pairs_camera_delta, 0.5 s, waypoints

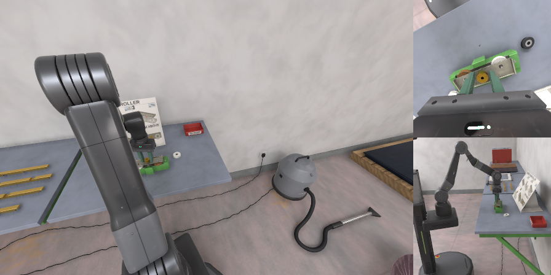R -300 112 780, 0 80 60, -100 -2 3, 34. Base. Camera 1503, 0 -80 -60

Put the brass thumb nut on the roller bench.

position x=+0 y=+0 z=+0 rotation rx=+0.4 ry=+46.2 rz=+34.7 | base forward=+0 left=+0 turn_left=+0.0
